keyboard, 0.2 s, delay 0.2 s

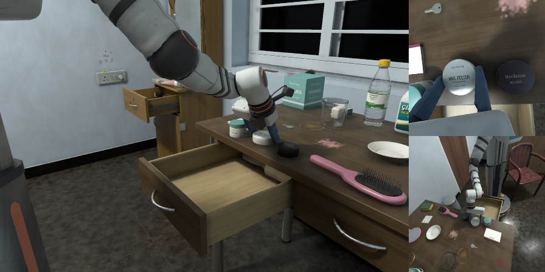R 194 316 798, 38 86 34, 66 0 -75, 71. Camera 1079, -1 36 93, 100 2 0

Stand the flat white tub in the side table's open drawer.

> a1 r12 x13
